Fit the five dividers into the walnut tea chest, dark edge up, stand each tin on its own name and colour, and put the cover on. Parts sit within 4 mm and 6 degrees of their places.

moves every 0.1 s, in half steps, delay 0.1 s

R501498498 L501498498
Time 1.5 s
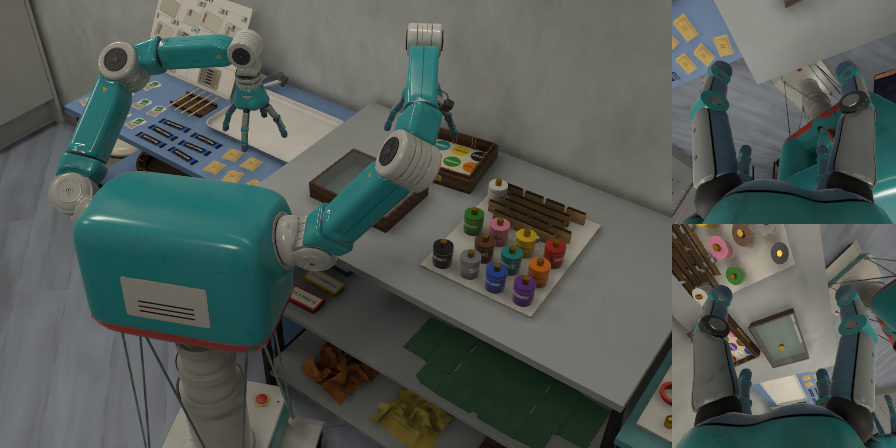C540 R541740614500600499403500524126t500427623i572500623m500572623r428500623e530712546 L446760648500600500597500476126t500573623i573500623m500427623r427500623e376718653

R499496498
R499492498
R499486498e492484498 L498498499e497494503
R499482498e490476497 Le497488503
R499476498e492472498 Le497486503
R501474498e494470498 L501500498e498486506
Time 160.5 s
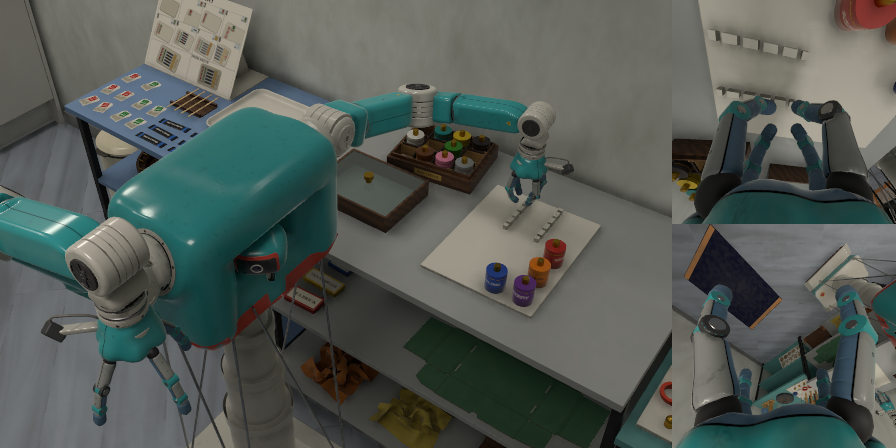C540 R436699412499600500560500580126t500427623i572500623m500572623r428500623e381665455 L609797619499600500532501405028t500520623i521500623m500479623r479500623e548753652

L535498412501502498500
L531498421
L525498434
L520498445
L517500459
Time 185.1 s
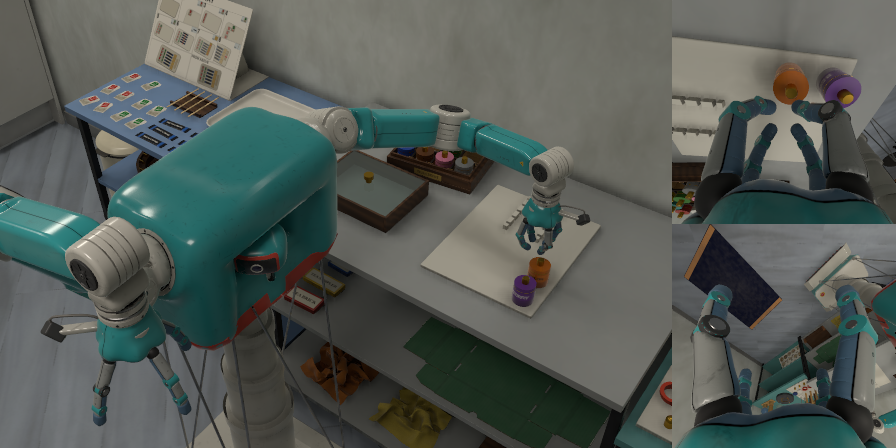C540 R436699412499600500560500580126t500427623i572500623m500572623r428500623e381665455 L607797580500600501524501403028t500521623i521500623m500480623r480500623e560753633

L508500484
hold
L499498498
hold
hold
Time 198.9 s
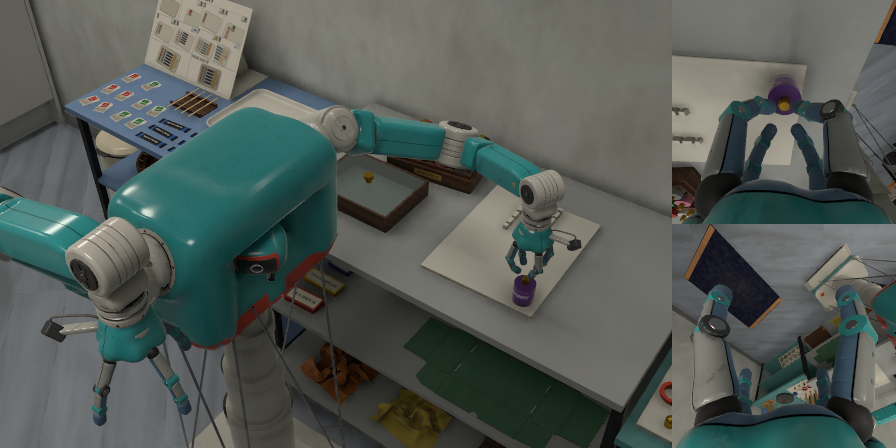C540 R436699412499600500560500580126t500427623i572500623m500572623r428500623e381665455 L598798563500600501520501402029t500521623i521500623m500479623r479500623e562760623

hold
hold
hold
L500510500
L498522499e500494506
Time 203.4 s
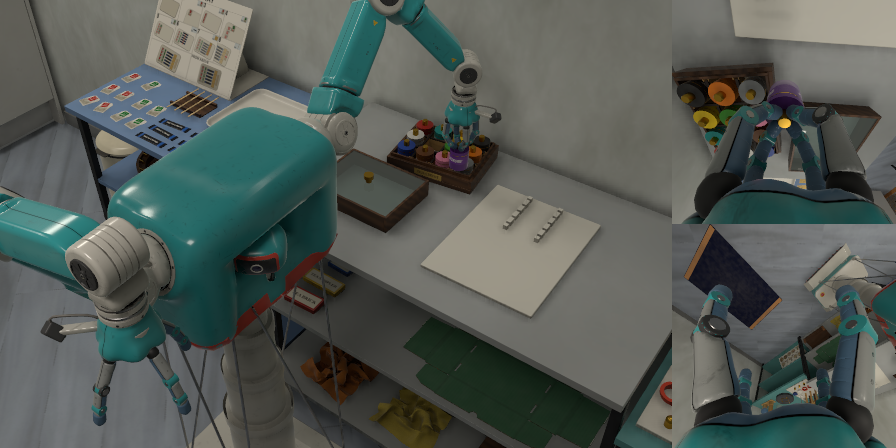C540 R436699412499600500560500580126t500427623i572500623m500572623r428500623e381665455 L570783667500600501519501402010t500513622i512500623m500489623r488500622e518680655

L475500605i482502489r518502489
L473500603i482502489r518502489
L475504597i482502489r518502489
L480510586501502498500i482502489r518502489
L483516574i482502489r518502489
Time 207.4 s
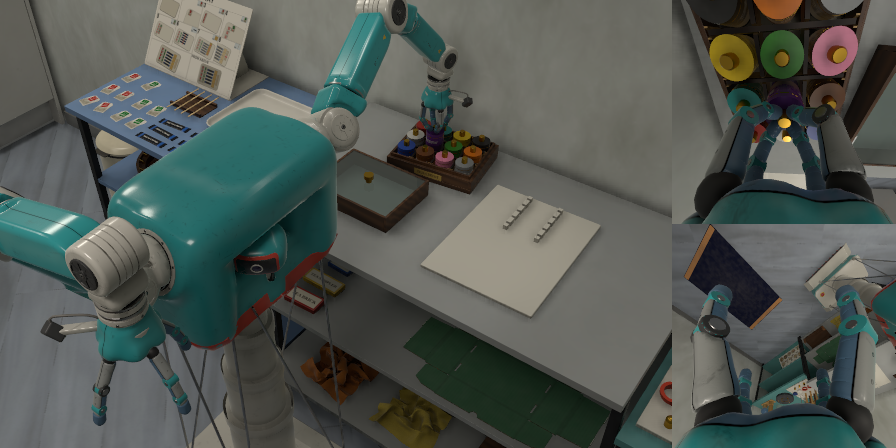C540 R436699412499600500560500580126t500427623i572500623m500572623r428500623e381665455 L560797702498600502518502402010t500513622i512500623m500489623r488500622e523695664

L500508500i482503489r518503489
L500508500i482503489r518503489
L500508500i482503489r518503489
L500510500i482503489r518503489
L499510502i482503489r518503489
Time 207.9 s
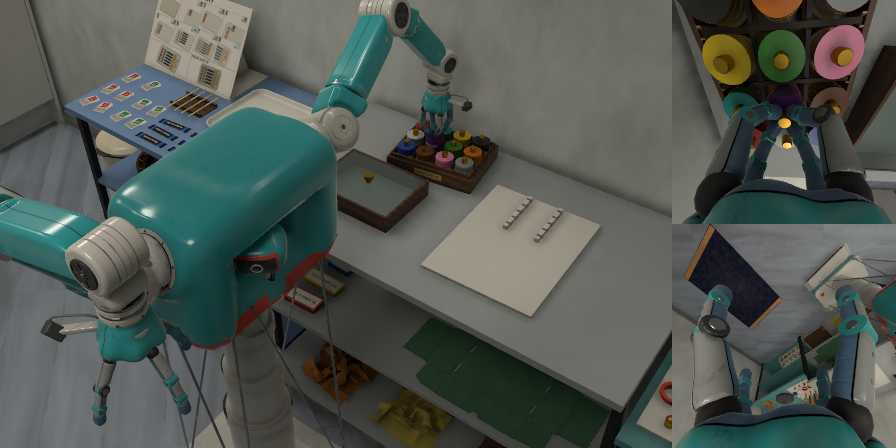C540 R436699412499600500560500580126t500427623i572500623m500572623r428500623e381665455 L560800702498600502518502402010t500513622i512500623m500489623r488500622e524696664

L499508502i482503489r518503489
L500508500i482503489r518503489
L500510500i482503489r518503489
L500510500i482503489r518503489
Li482504489r518503489
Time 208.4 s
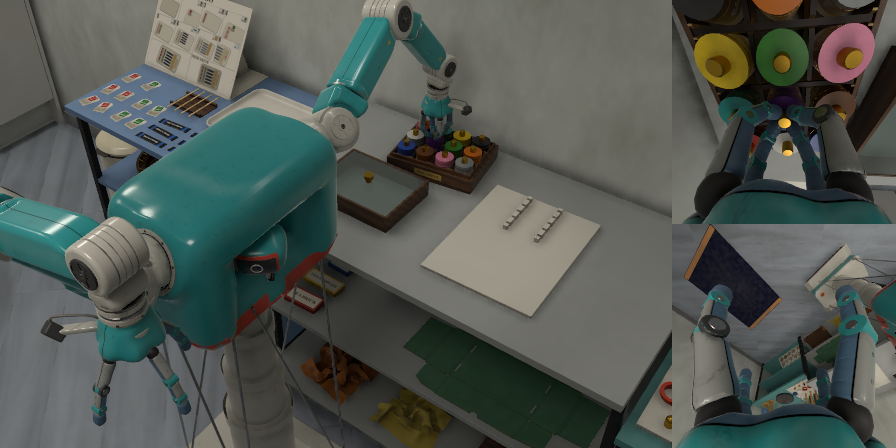C540 R436699412499600500560500580126t500427623i572500623m500572623r428500623e381665455 L560803703498600502518502402010t500513622i512500623m500489623r488500622e526698664

Li482504489r518504489
L498498499i482504489r518504489
Lt500487492i482504489r518504489
Li482504489r518504489
Li482504490m500518489r518504490
Lt500492496i490502495m500510494r510502495
L500496500t500499500i499500500m500501500r501500500
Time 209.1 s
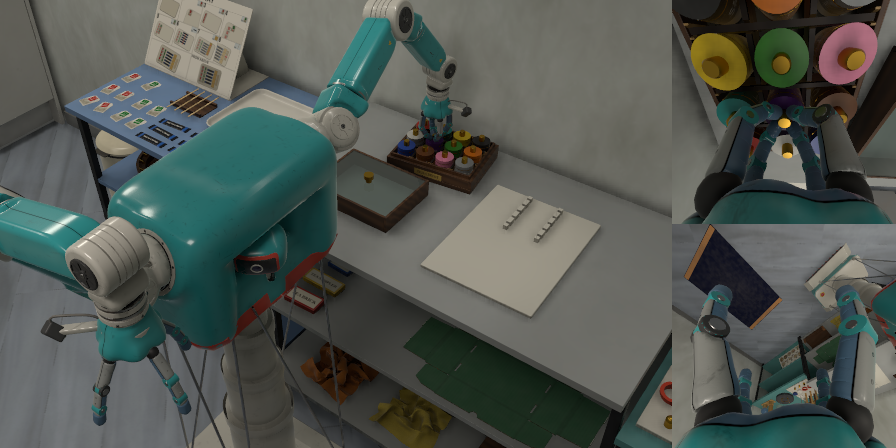C540 R436699412499600500560500580126t500427623i572500623m500572623r428500623e381665455 L560803703499600502518502402011t500513622i512500623m500489623r488500623e526698664

L500494500t500502500i501500500m500499500r499500500
Lt500503500i502500500m500498500r498500500
L500492500t500503499i503500499m500497499r497500499
L500486500t500505500i506500499m500492499r494500499
L498480499i506500500m500493500r494500500
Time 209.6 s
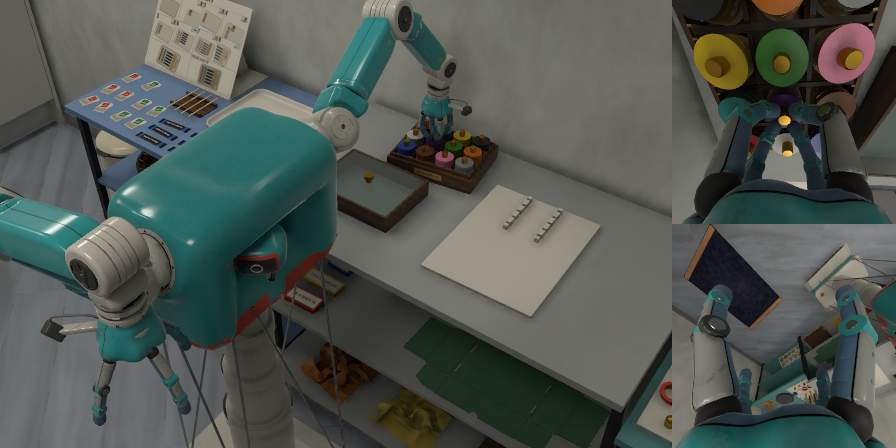C540 R436699412499600500560500580126t500427623i572500623m500572623r428500623e381665455 L560802703499600502518502402020t500518622i516500623m500485623r484500622e525697664

L498476499
L500480500
L499488502
hold
L500498500
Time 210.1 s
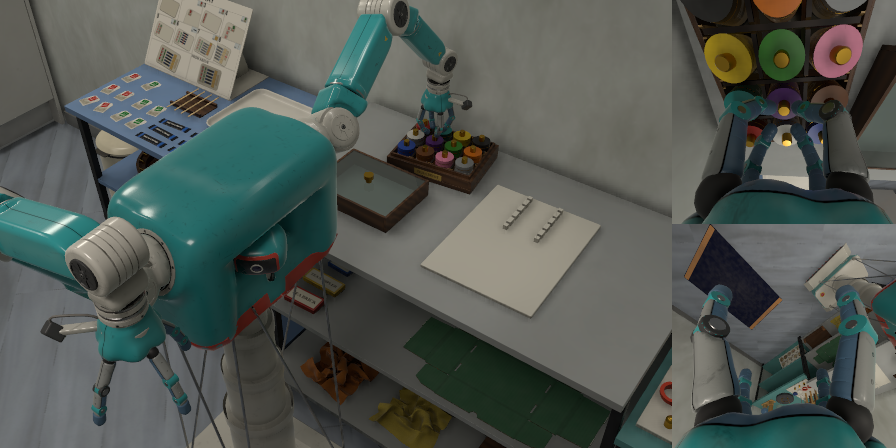C540 R436699412499600500560500580126t500427623i572500623m500572623r428500623e381665455 L560798703499600502518502402027t500520623i520500623m500480623r480500623e523695664

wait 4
L501500498
hold
hold
hold
R500494500 L500494500
R500482500e501482504 L500482500e507482496
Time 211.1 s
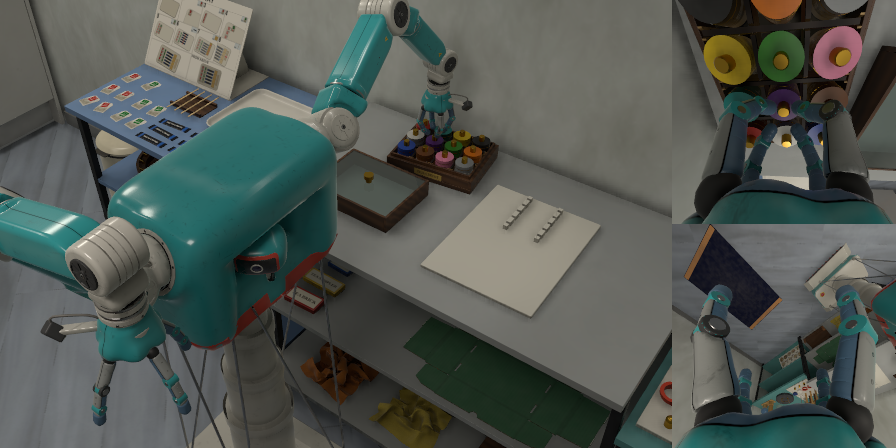C540 R436699412499600500560500580126t500427623i572500623m500572623r428500623e381665455 L560799702499600502518502402027t500520623i520500623m500480623r480500623e523695664

R498466501e499464504 L499466502e510464494
R498452501e499454502 L498452501e507454496
R500446500e504454501 L500446500e503450497
R500446500e504454501 L500446500e503450497
R500452500e502456501 L500452500e505454497
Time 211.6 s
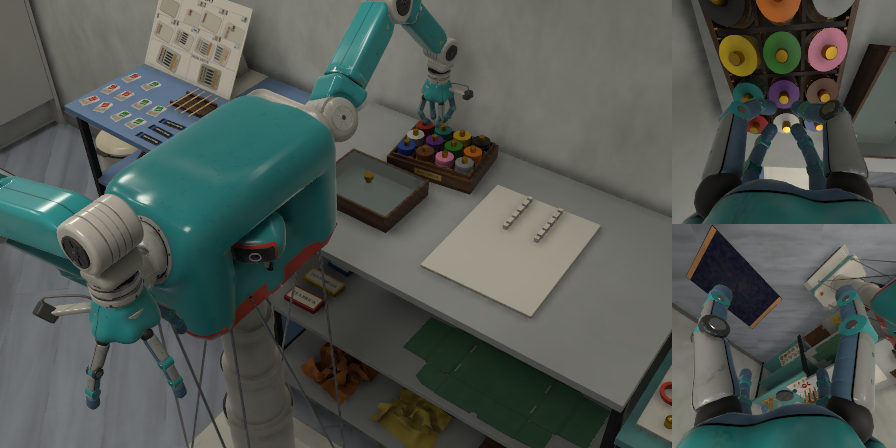C540 R435689412499600500560500580126t500427623i572500623m500572623r428500623e382656456 L560789702498600502518502402027t500520623i520500623m500480623r480500623e525686663

R500464500e496460499 L498464499e509462498
R500478500e495470497 L500478500e511474499
L500492500
R500498500
hold
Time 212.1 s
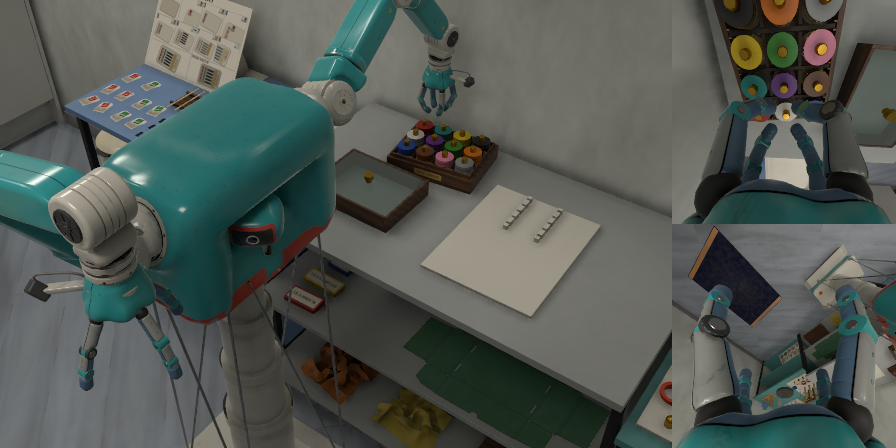C540 R436682412499600500560500580126t500427623i572500623m500572623r428500623e381648455 L560782702498600502518502402027t500520623i520500623m500480623r480500623e527678662

hold
L496498499t500502500i501500500m500499500r498500500
L486502490t500506500i506500500m500494500r493500500
L473504478i506500500m500494500
L457508466
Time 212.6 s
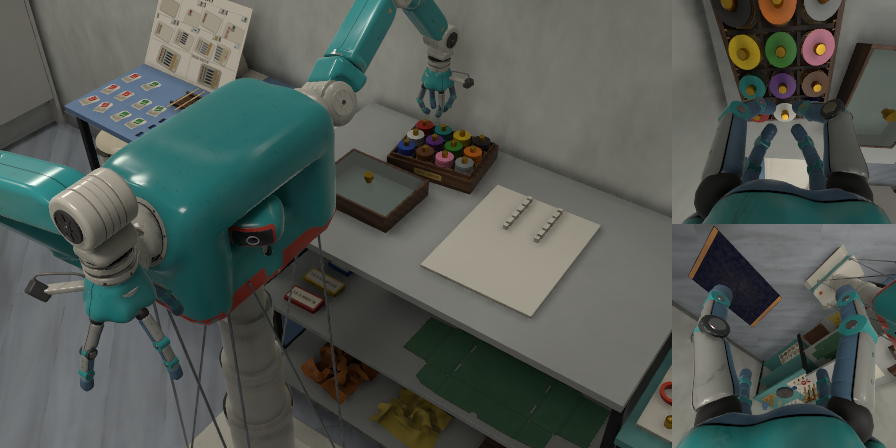C540 R436682412499600500560500580126t500427623i572500623m500572623r428500623e381648455 L558782701498600502518502402034t500524623i523500623m500477623r476500623e525676662

L446512455
L434518446
L423520439
L418522435
L418522435
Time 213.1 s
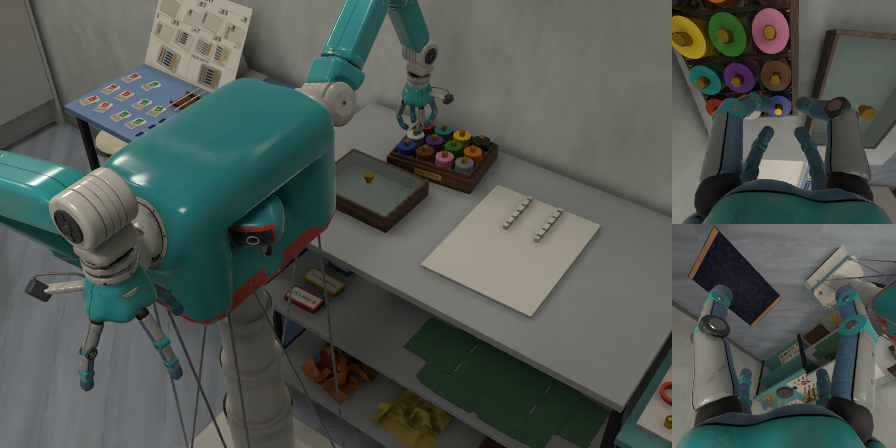C540 R436682412499600500560500580126t500427623i572500623m500572623r428500623e381648455 L541787687499600502518502402039t500526623i526500623m500474623r473500623e520669660

L420522436
L423522439
L432522445498500499500
L440520451
L450518460
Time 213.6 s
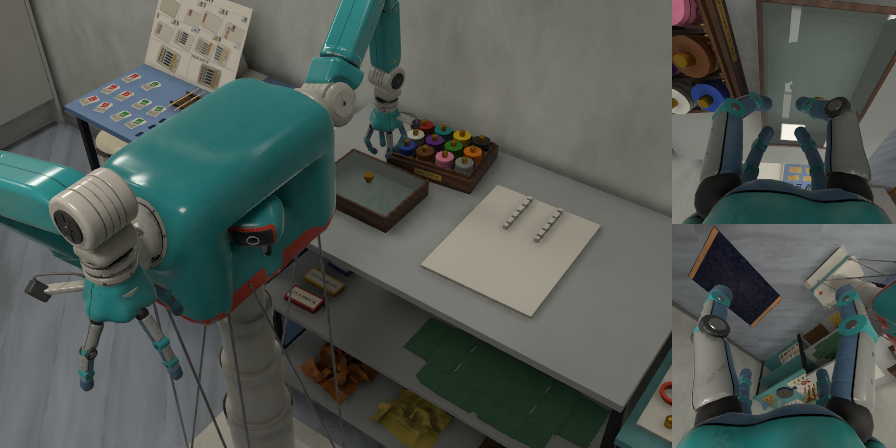C540 R436682412499600500560500580126t500427623i572500623m500572623r428500623e381648455 L522793670500600501518501402039t500526623i526500623m500474623r473500623e518669661

L460518469
L476518479
L487518488
hold
L498502499
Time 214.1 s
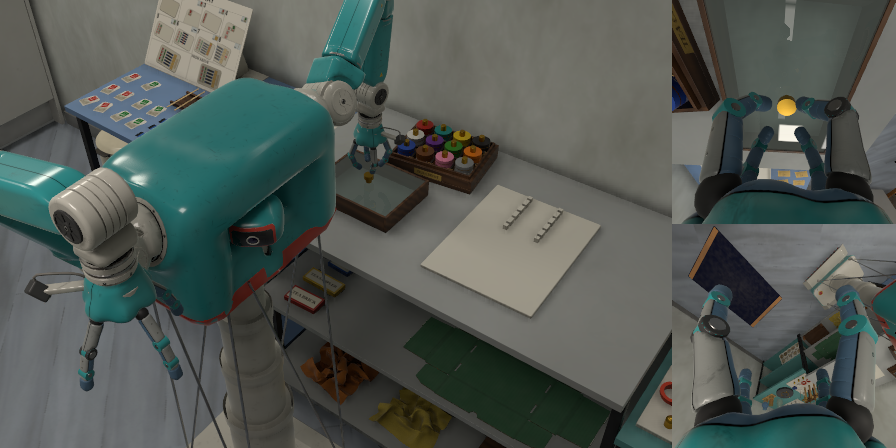C540 R436682412499600500560500580126t500427623i572500623m500572623r428500623e381648455 L514799663499600501518501402039t500526623i526500623m500474623r473500623e520673663

hold
hold
L500498500
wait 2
L498512499
L496524501
L498528501
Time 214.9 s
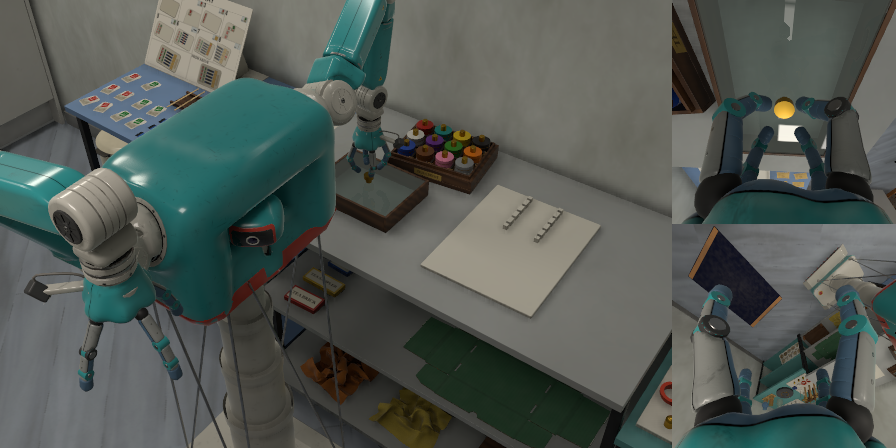C540 R436682412499600500560500580126t500427623i572500623m500572623r428500623e381648455 L514802663499600501518501402039t500526623i526500623m500474623r473500623e521676664

L499526502t500497500i496500500m500504500r503500500
L498520499t500496500i495500500m500505500r504500500
L498514499t500496500i495500500m500505500r504500500
L500506500t500496500i495500500m500505500r504500500
Lt500496500i495500500m500505500r504500500
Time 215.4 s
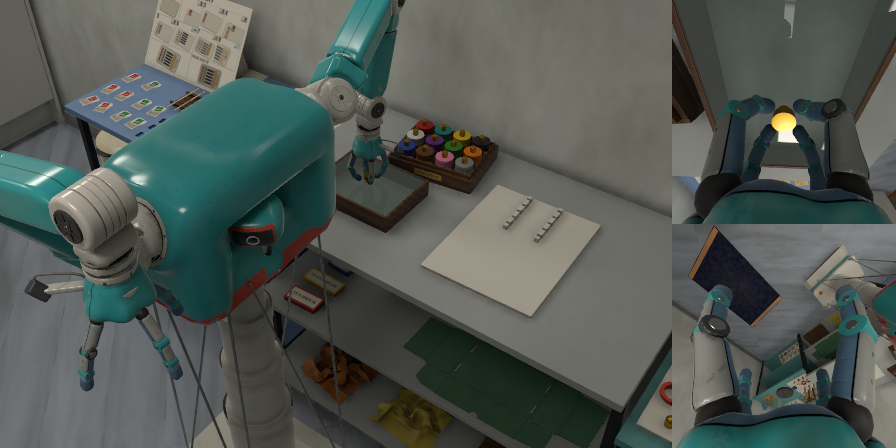C540 R436682412499600500560500580126t500427623i572500623m500572623r428500623e381648455 L514807663499600501518501402029t500521623i521500623m500479623r477500623e524682666

Lt500496500i495500500m500505500r504500500
Lt500496500i495500500m500505500r504500500
Lt500501500i499500500m500503500r504500500
Lm500500499r504500500
Lt500499500i497500499m500503499r501500500
Lt500488495i482500491m500518491r515500492
Lt500480490i471500483m500528483r525500484
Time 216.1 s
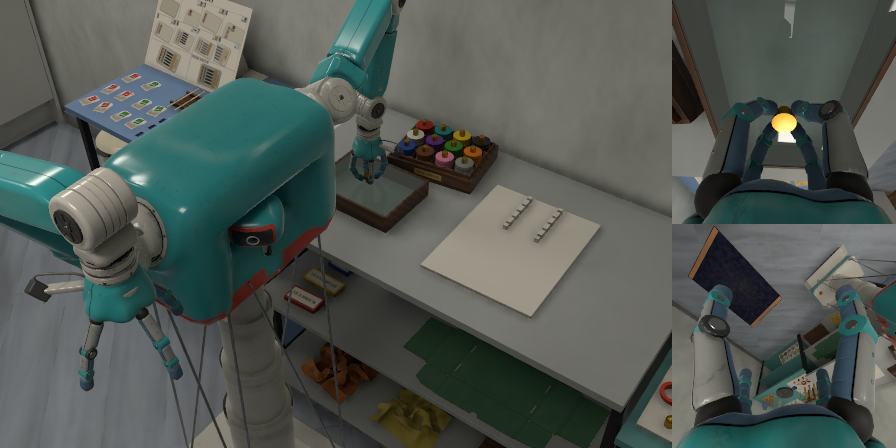C540 R436682412499600500560500580126t500427623i572500623m500572623r428500623e381648455 L514807663499600501518501402021t500518623i517500623m500484623r483500622e524682666

Lt500480489i470500481m500529481r527500483
L500496500t500478487i468500478m500531478r529500480
L498486499t500476485i466500475m500534475r531500478
L498472499t500474483i464500471m500536471r534500474
L498456499t500480488i470500479m500530479r527500482
L500440500i471500480m500529480r526500483
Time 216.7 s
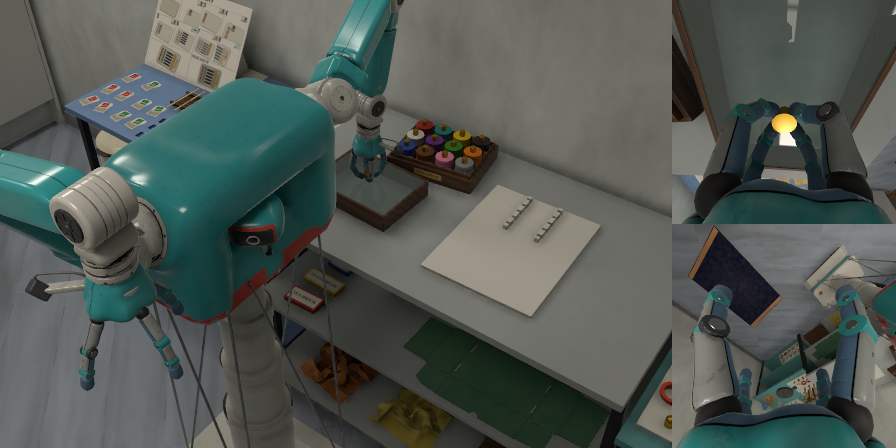C540 R436682412499600500560500580126t500427623i572500623m500572623r428500623e381648456 L514804663499600501518501402019t500517623i516500623m500484623r484500622e521677664

L499426502t500478486i468500477m500532477r529500480
L507420506500498500500t500476484i465500473m500535473r532500476
L536430522500496500500t500475483i464500471m500536471r533500475
L566446542498494499500
L587466556498494499500
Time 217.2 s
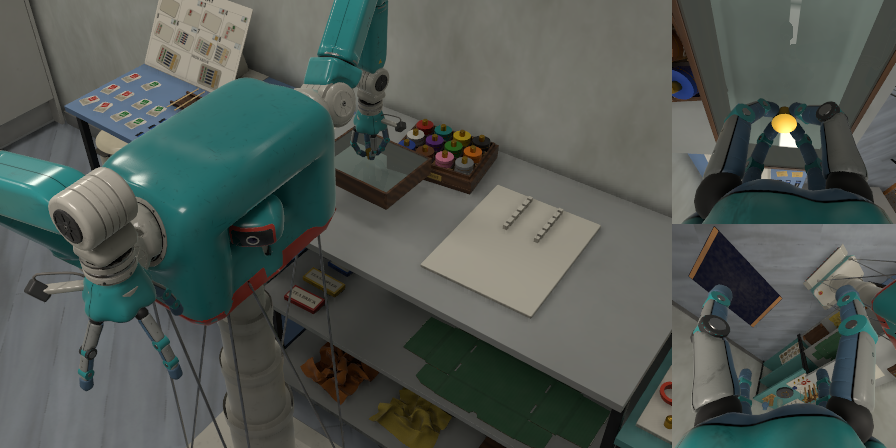C540 R435682412499600500560500580126t500427623i572500623m500572623r428500623e381648455 L518786667499600501520501402019t500517622i516500623m500484623r484500622e514661656

L594480559500494500500
L596490560500494500500
L596494560500492500500
L595496558501492498500
L591498557501494498500
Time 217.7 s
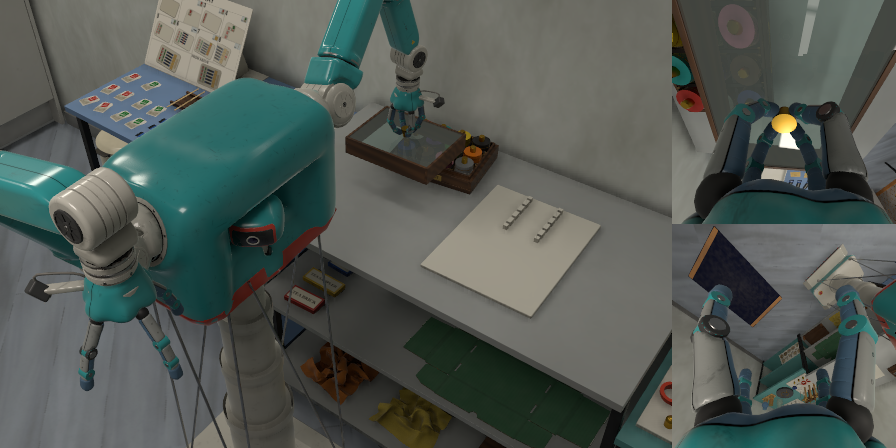C540 R436682412499600500560500580126t500427623i572500623m500572623r428500623e381648455 L543783683499600500526501404019t500517622i516500623m500484623r484500622e521667658

L582500552501494498500
L573504546
L560508538502496501500
L546510530500496500500
L529512522
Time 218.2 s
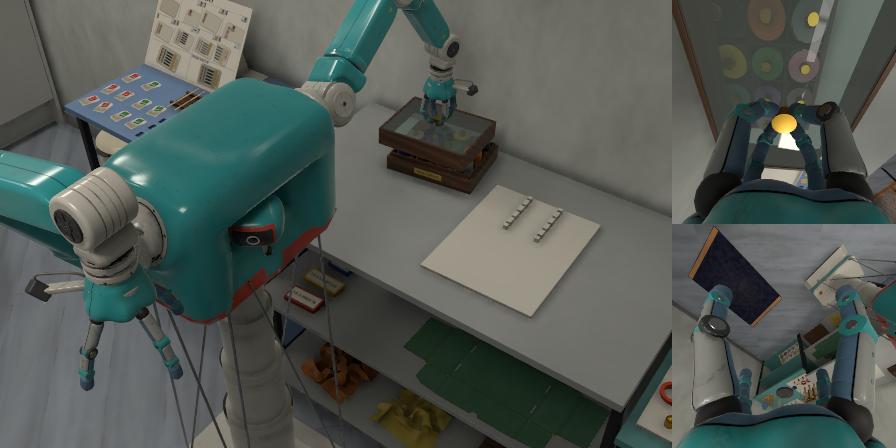C540 R436682412499600500560500580126t500427623i572500623m500572623r428500623e381648455 L563785696499600501531501405019t500517622i516500623m500484623r484500622e529679662

L517514513
L507508504
L502500501
hold
hold
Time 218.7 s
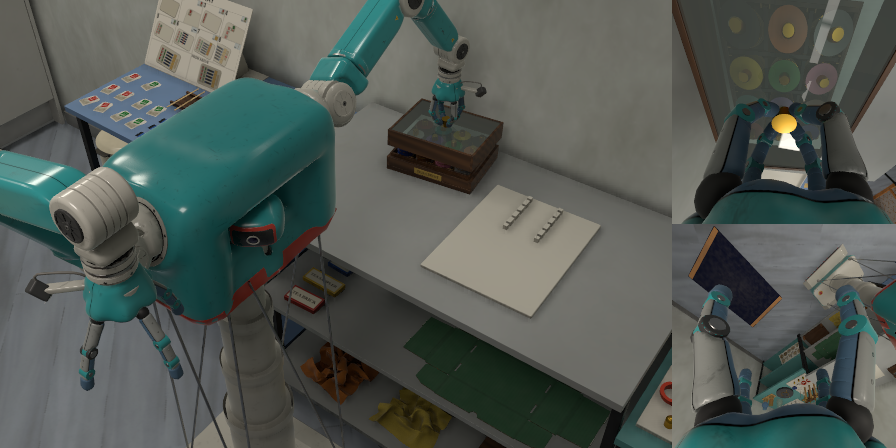C540 R436682412499600500560500580126t500427623i572500623m500572623r428500623e381648455 L566788698499600500531501405019t500517622i516500623m500484623r484500622e531683662

hold
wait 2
L498492501
hold
hold
L500496500
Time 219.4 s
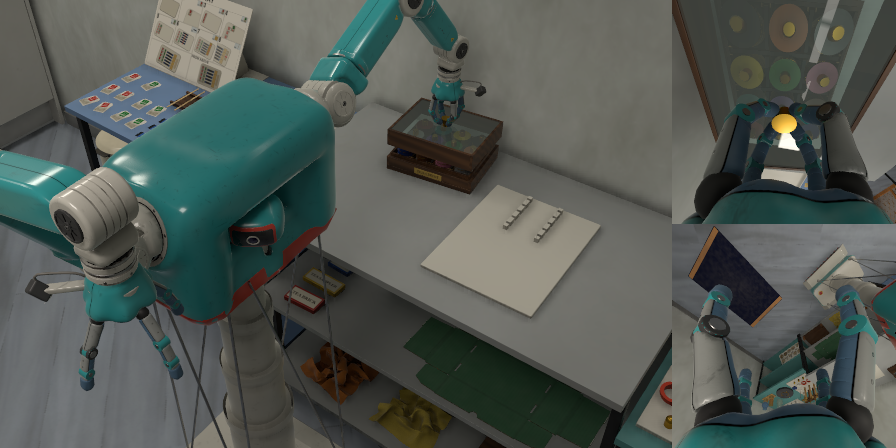C540 R436682412499600500560500580126t500427623i572500623m500572623r428500623e381648455 L566788698499600501531501405019t500517622i516500623m500484623r484500622e531682662

hold
L500496500502498501500i464499471m499536470r533499476
L498498501502494499500
L493502502503492497500
L494506500
L498506499
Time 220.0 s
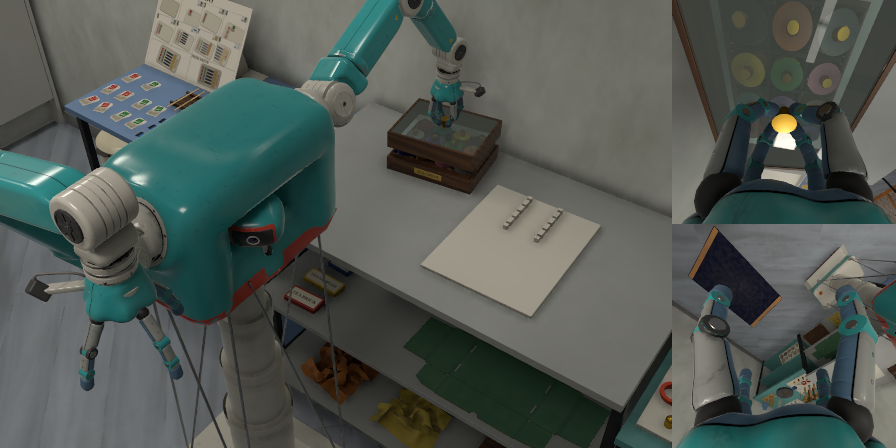C540 R436682412499600500560500580126t500427623i572500623m500572623r428500623e381648455 L565789699500600502535502406019t500517622i516500623m500485623r484500622e531682662

L500506500
L500508500
L500508500
L500506500
L498506499i464499471m499536470r532499476
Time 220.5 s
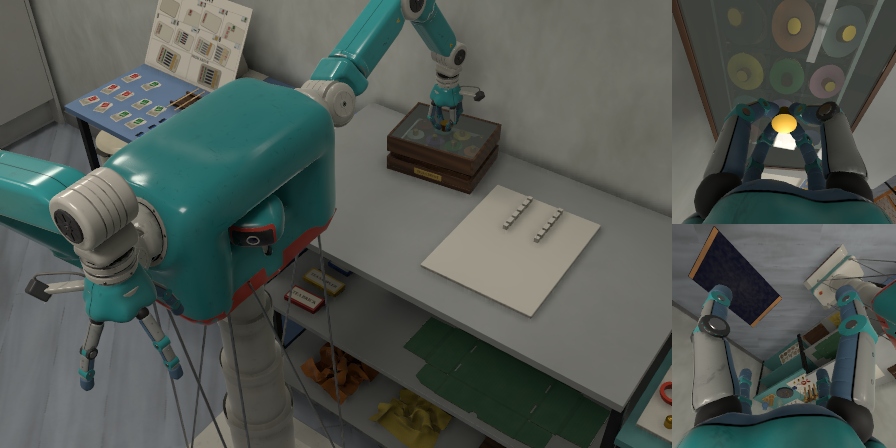C540 R436682412499600500560500580126t500427623i572500623m500572623r428500623e381648455 L566792699500600502535502406019t500517622i516500623m500485623r484500622e532685662

L498508499
L498508499
L500506500
L500506500i464499471m499536470r532499476
L500506500i464499472m499536470r532499477
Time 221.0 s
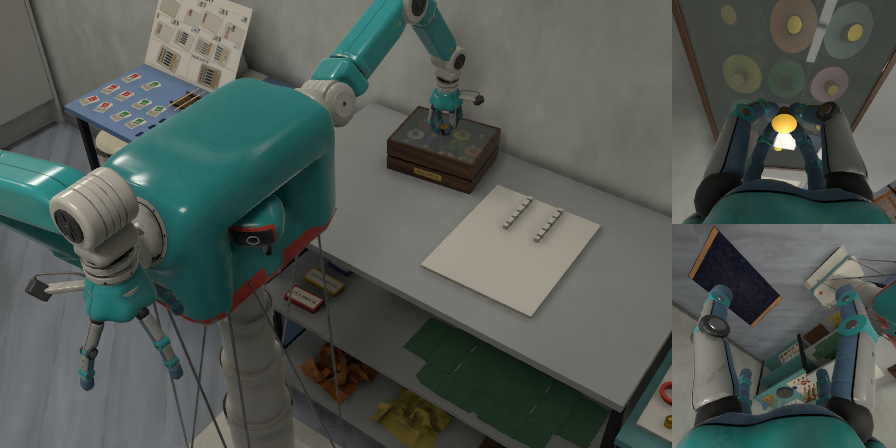C540 R436682412499600500560500580126t500427623i572500623m500572623r428500623e381648455 L566795699500600502535502406019t500517622i516500623m500485623r484500622e533687663

L498506499
L498502499502500501500
Li464499471m499536470r532499477
Lt500475483i464499471m499536470r532499477
Li464499471m499536470r532499477
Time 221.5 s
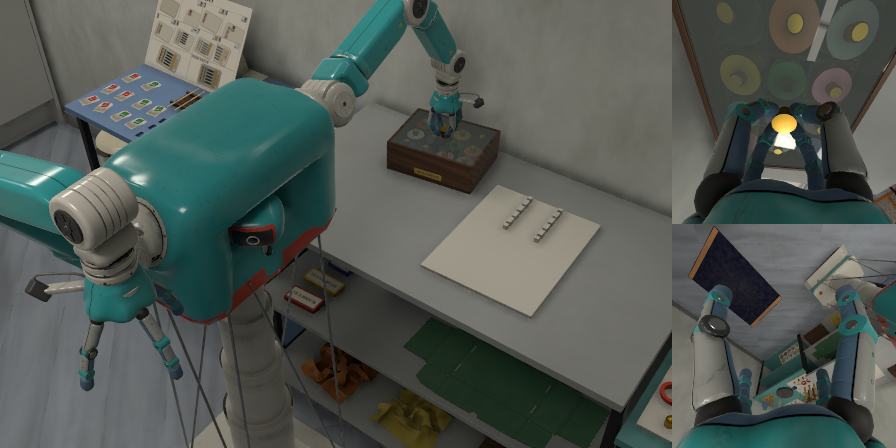C540 R436682412499600500560500580126t500427623i572500623m500572623r428500623e381648455 L566797699500600503535503406019t500517622i516500623m500485623r484500622e534688663

L499500502t500479487i469499479m499531478r527499483
Lt500492496i487499494m500513494r511499495
L500498500t500501500i501500500m500499500r499500500
L500498500t500502500i502500500m500498500r498500500
L500496500t500503500i502500500m500497500r498500500
L500488500t500503500i503500500m500497500r497500500
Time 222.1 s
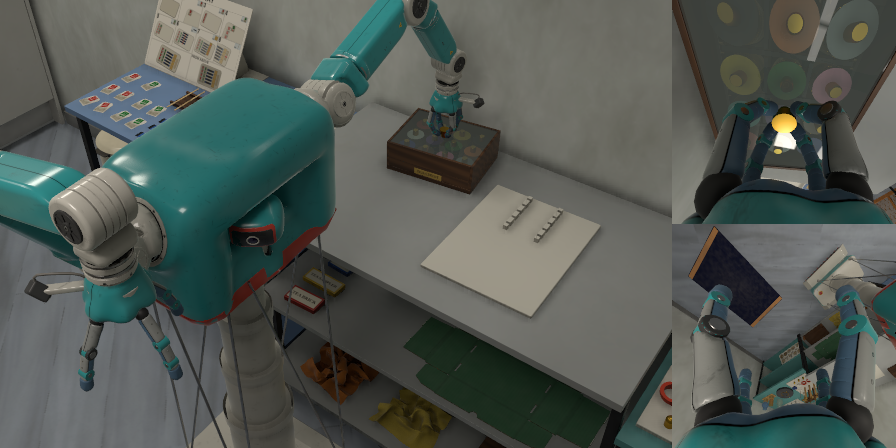C540 R436682412499600500560500580126t500427623i572500623m500572623r428500623e381648455 L566797699500600503535503406024t500520623i519500624m500482623r481500623e534688663

L500476500t500503500i504500500m500495500r497500500
L498466501t500511500i512500499m500488499r489500500
L498456501t500518501i519500500m500481500r481500501
L497444497t500524500i525500500m500475500r475500500
L494432492t500526500i527500500m500473500r472500500
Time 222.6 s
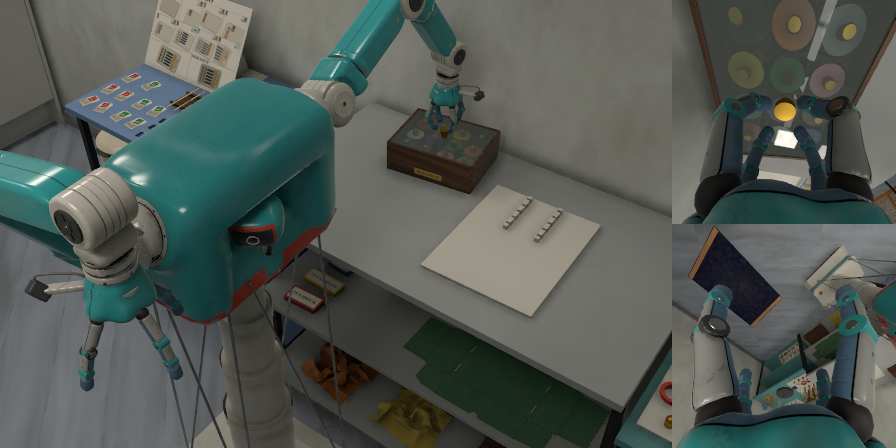C540 R436682412499600500560500580126t500427623i572500623m500572623r428500623e381648455 L565789699500600503535503406055t500535623i533500623m500467623r467500623e530681662

L483426479t500518500m500480500
L472424466
L458436448
L451452436
L451468436
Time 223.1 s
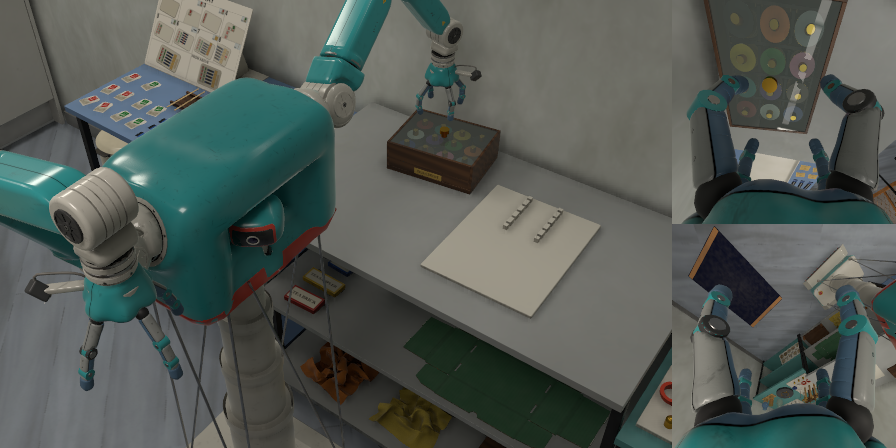C540 R436682412499600500560500580126t500427623i572500623m500572623r428500623e381648456 L558771689500600503535503406100t500557624i556500623m500444623r444500623e519663655

L456480445
L466488456
L475492469
L486494484
L495496495
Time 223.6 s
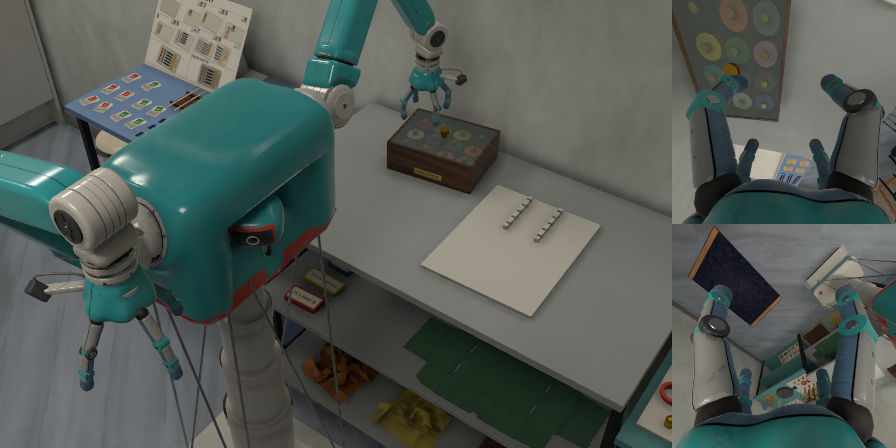C540 R436682412499600500560500580126t500427623i572500623m500572623r428500623e381648456 L549767677501600503535503406100t500557624i556500623m500444623r443500623e514655649

hold
hold
hold
hold
hold
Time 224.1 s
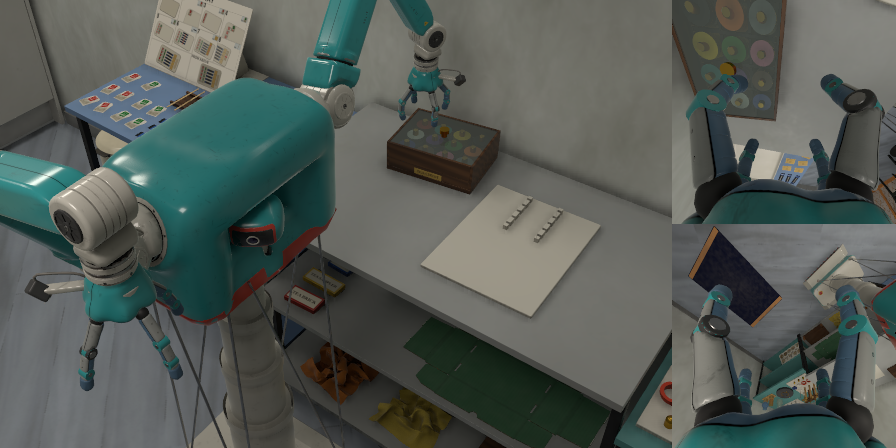C540 R436682412499600500560500580126t500427623i572500623m500572623r428500623e381648455 L549767677500600503535503406100t500557624i556500623m500444623r443500623e514655649

hold
hold
hold
hold
hold
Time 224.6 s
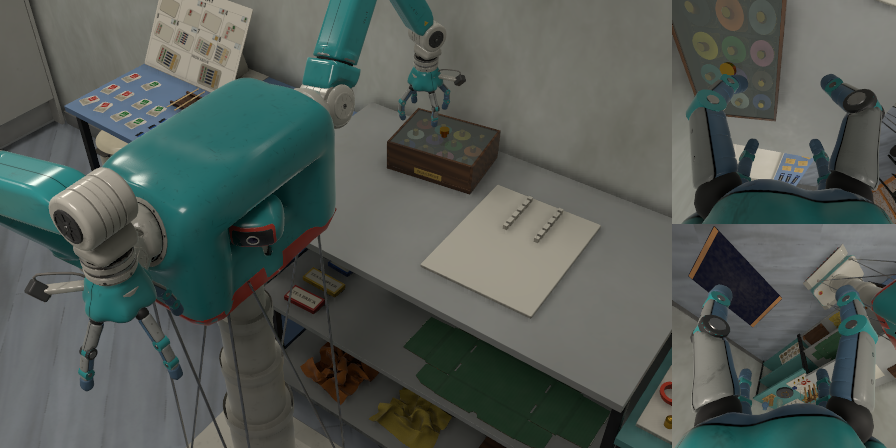C540 R436682412499600500560500580126t500427623i572500623m500572623r428500623e381648455 L549767677500600503535503406100t500557624i556500623m500444623r443500623e514655649

hold
hold
hold
hold
hold
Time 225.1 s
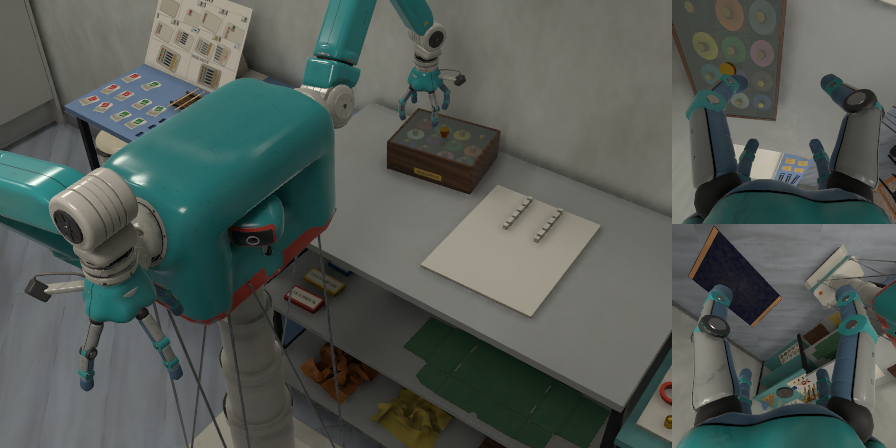C540 R436682412499600500560500580126t500427623i572500623m500572623r428500623e381648455 L549767677500600503535503406100t500557624i556500623m500444623r443500623e514655649

done
